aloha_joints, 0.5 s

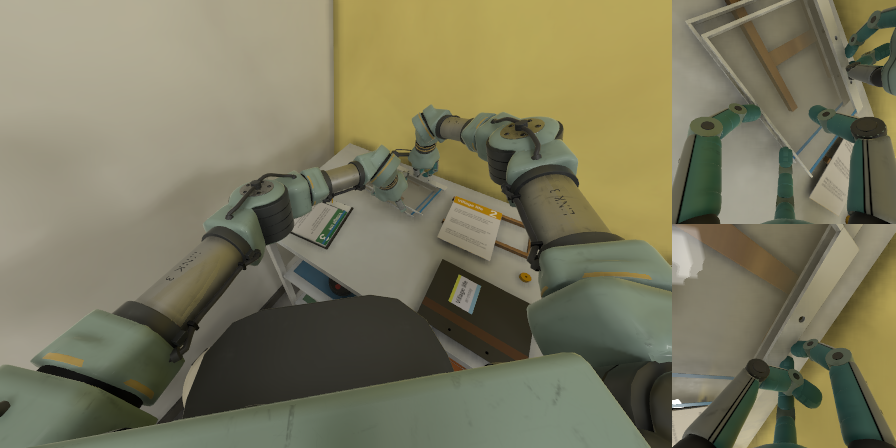R joints 91 28 -121 43 -107 72 -130, 699 -406 816, 22 -27 -94, 59 -73 35, 23, tips 0 28 100, 12 10 146, -11 10 147. L joints 76 -18 -89 49 -132 60 5, 594 -277 830, 37 -45 -81, 52 -63 58, 62, tips 0 40 146, 34 -18 147, -35 -17 147. Torso joints 310. Base. Head -8 51. Camera 103 -14 1339, 62 -9 -78, -14 -99 0
[1.333, -0.313, -1.558, 0.858, -2.298, 1.047, 0.096, 0.44, 0.000, 0.040, 0.146, 0.034, -0.018, 0.147, -0.035, -0.017, 0.147, 1.586, 0.483, -2.114, 0.751, -1.863, 1.265, -2.264, 0.16, 0.000, 0.028, 0.100, 0.012, 0.010, 0.146, -0.011, 0.010, 0.147, 0.310, 0.000, 0.000, 0.000, -0.141, 0.889]

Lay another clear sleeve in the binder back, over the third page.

[1.363, -0.130, -1.585, 1.216, -2.394, 1.093, 0.250, 0.43, 0.000, 0.040, 0.146, 0.034, -0.016, 0.147, -0.034, -0.016, 0.147, 1.643, 0.514, -2.079, 0.833, -1.768, 1.411, -2.321, 0.15, 0.000, 0.028, 0.102, 0.012, 0.007, 0.148, -0.012, 0.006, 0.147, 0.310, 0.000, 0.000, 0.000, -0.141, 0.889]
